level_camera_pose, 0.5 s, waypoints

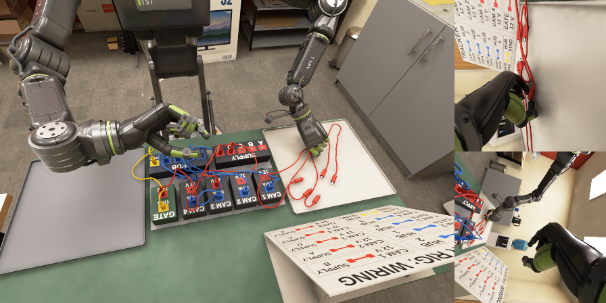R -38 337 248, 92 31 -25, 33 -22 92, 13, tips 15 27 124, 15 67 125, 6 43 74, -10 41 66, -22 39 59. L 356 619 453, 63 77 9, -14 0 99, 6, tips 18 -32 106, 18 -62 108, 6 -43 73, -10 -40 64, -21 -38 58. Base. Camera 625, 4 82 56, 100 -5 0
R491584312592531475533478592013t500500500i500500500m500500500r500500500l500500500 L589655363563577509486500599006t500500500i500500500m500500500r500500500l500500500 B500500500

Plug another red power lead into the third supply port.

L589654363576564512484501599005t499500500i500501500m500500501r500500503l500500502
